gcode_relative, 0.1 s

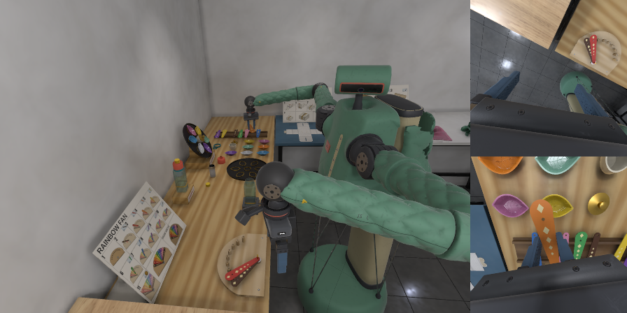R 419 -851 110, 0 -1 -100, 100 1 0, 30. L 556 614 383, 0 0 -100, 0 -100 0, 110. Base. Camera 668 1114 934, -5 -88 -47, -99 9 -7

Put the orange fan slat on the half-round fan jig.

T1 G91 G1 X6.2 Y26.8 Z7.4 A0.1 B-0.1 C5.0 S26.6
T2 G91 G1 X-0.1 Y0.5 Z-0.2
